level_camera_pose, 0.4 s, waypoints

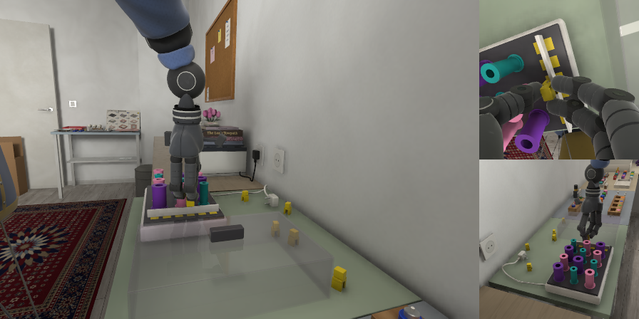R -115 200 579, -2 99 16, -5 15 -99, 6, tips 0 -31 176, 15 -1 169, -15 -5 166. Base. Camera 301, 1 18 98, 100 -4 0
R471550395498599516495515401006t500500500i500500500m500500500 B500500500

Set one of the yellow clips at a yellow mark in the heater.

R471553395499599516495516401000t500509497i500491494m500499500
